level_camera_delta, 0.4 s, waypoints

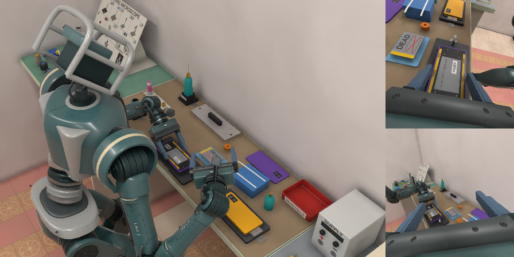R 65 928 993, 1 7 100, 98 -20 0, 110. L -62 1160 1255, 46 62 -64, -81 0 -58, 74. Base. Camera 1203, 0 64 77, 100 0 0

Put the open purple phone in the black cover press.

R500500500 L503512500500501500495 B500500500
